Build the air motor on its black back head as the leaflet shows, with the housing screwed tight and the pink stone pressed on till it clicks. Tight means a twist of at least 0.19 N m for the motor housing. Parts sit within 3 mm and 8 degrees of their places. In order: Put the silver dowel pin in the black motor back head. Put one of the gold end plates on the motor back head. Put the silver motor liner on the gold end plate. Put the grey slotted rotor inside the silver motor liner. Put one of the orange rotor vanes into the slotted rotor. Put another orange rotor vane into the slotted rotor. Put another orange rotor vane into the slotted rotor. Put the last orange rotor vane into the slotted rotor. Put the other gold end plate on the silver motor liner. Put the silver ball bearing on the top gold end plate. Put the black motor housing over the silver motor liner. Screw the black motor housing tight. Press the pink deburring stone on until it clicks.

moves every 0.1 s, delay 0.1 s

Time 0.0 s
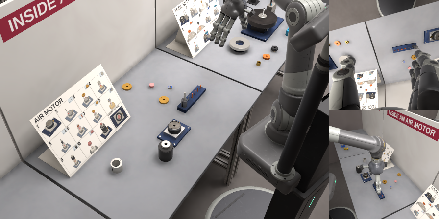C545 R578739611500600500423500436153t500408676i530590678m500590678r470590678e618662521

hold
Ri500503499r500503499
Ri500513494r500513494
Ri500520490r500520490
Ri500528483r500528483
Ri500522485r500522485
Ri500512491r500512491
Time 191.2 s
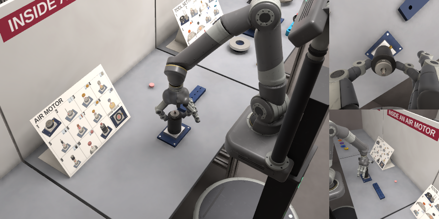C545 R515799534501600500599499514057t500457668i530597676m500537668r470596676e586662527

hold
Rt500518494i500499500m500479495
Rt500509497m500490498
Rt500500501i500501500m500500501
Rt500500502i500501500m500501503
Rt500499504m500502505
Rt500497507m500502507
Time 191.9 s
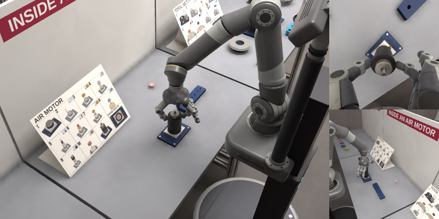C545 R515798534500600500599500514061t500455670i530597676m500540670r470596676e587662526

Rt500496506m500502506
Ri500503498m500502505r500504498
Rt500499501i500514492m500502502r500516491
Ri500520487m500502501r500517490
Rt500501499i500520486m500502500r500516490
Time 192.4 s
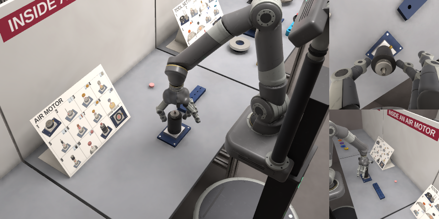C545 R515799534500600500599500514070t500451676i530605672m500543677r470604672e587662526

R500500500500487500500i500513490m500502500r500514489
R500500500500466500500i500509493r500512491
R500500501500453500500i500505496r500509493e501501509
R500500501500449500500m500501500
R500500501500449500500i500501499
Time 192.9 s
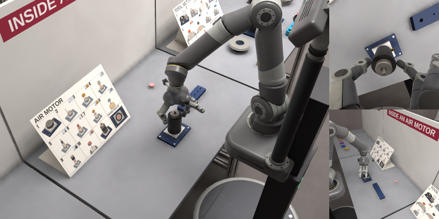C545 R515799534500600500578500563071t500452676i530624658m500545677r470624658e587662529

R500500499500450500500
R499500500500450500500r500501499
R499500501500450500500e501503514
R500500500500450500500
R500500500500450500500
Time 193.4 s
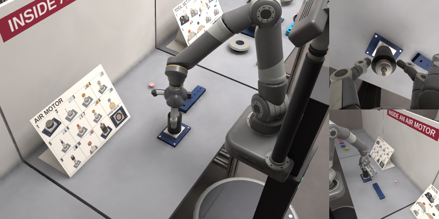C545 R514799534500600500491500600071t500452675i530624657m500546677r470623658e588663534

R500500499500449500500
R499500500500449500500e502506519
R500500501500450499500
R500500500500450499500
R499500499500450500500e503508522
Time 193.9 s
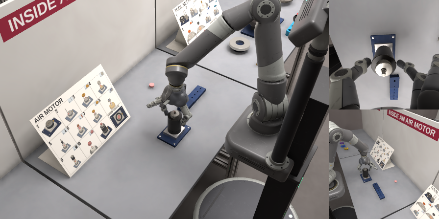C545 R514799534500600500412500548071t500452675i530624657m500546677r470623658e589666544

R500500499500450500500
R501500500500450500500
R500500500500450500500e503511525
R500500500500450500500
R500500500500450500500
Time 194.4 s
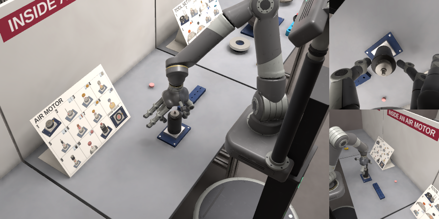C545 R514799534500600500411499454071t500452675i530624657m500546677r470623658e591672557

R501500499501450500500e501514523
R500500499501450500500
R500500500500450500500
R501500500500450500500
R501500500501450500500
